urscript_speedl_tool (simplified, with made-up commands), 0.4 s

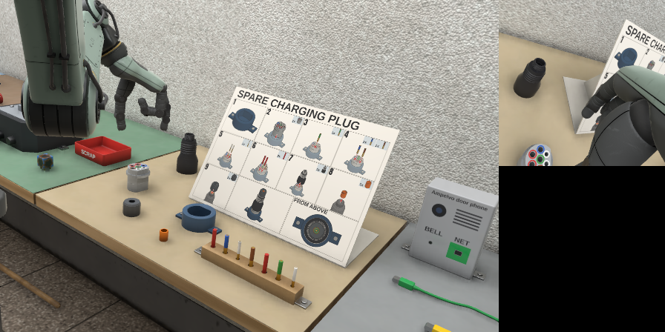R -211 332 1059, 1 100 0, 95 -1 32, 52, tips 20 7 149, 20 105 150, 8 53 90, -14 49 80. Camera 504, 4 36 93, 99 -12 0

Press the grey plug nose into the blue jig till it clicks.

speedl(in_tool([0.018, -0.014, 0.006, 0.00, -0.01, 0.03]), a=5)
rq_move(140)
set_thumb([0.000, 0.000, 0.000])
set_index([0.000, 0.000, 0.000])
set_middle([0.000, 0.000, 0.000])
set_ring([0.000, 0.000, 0.000])
